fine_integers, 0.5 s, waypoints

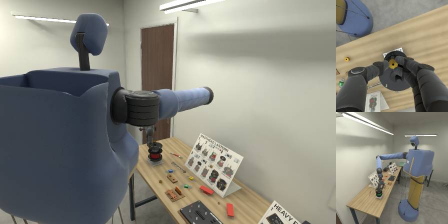R 699 -65 1028, 1 0 -100, 93 38 0, 13, tips 0 -19 176, 15 17 178, -15 16 178. Base. Camera -627 -501 1780, 92 21 -32, 23 -97 3
69913,-6550,102828,17457,26035,2,1257,0,-1861,17610,1517,1714,17797,-1517,1578,17775,0,0,0

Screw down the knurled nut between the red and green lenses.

69894,-6419,102939,20134,24013,7,0,0,-960,17279,1517,1132,17613,-1517,1004,17572,6,2,3
